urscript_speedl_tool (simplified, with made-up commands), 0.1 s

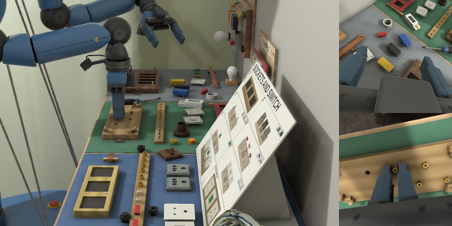R -136 479 1343, 0 100 -1, 1 1 100, 14. L -2 358 1722, 44 57 -69, -84 0 -53, 94. Base. Camera 510, 0 34 94, 100 -1 0

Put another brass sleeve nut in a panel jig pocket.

right: speedl(in_tool([-0.079, 0.030, -0.064, 0.00, 0.00, 0.00]), a=5)
right: rq_move(218)
left: speedl(in_tool([0.000, 0.000, 0.000, 0.00, 0.00, 0.00]), a=5)
left: rq_move(0)
set_base([0.000, 0.000, 0.00])
